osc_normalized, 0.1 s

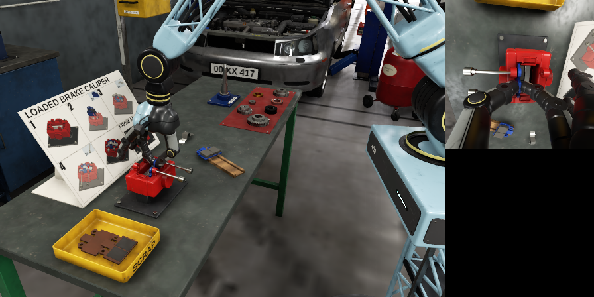R 736 -79 126, 11 -3 -99, 96 -26 12, 0, tips 0 -12 175, 30 95 177, 0 9 178, -30 99 175. Base. Camera 468 720 620, 9 -87 -48, -99 -11 2

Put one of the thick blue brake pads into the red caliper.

[0.000, 0.000, 0.000, 0.000, 0.000, 0.000, 1.00, 0.000, -0.075, 0.031, 0.000, 0.000, 0.000, 0.000, 0.106, 0.056, 0.000, 0.000, 0.000, 0.000, 0.000, 0.000]
